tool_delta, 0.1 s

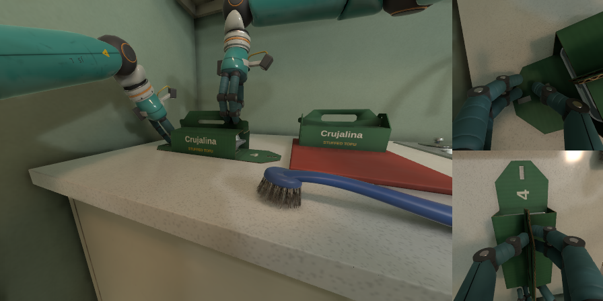R 17 12 377, -5 99 -9, -40 -10 -91, 0, tips 0 -5 143, 12 11 146, -12 11 143. L -167 80 470, 24 81 53, 69 24 -69, 13, tips 0 15 145, 12 -15 146, -12 -15 146. Base. Head -31 14. Camera 102, 0 25 97, 100 0 0

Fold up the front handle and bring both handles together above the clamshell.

R499497516499500500501t500502500i500498500m500495498 L492503511499498500514t500513504i500500500m500500500 B500500500 E501500
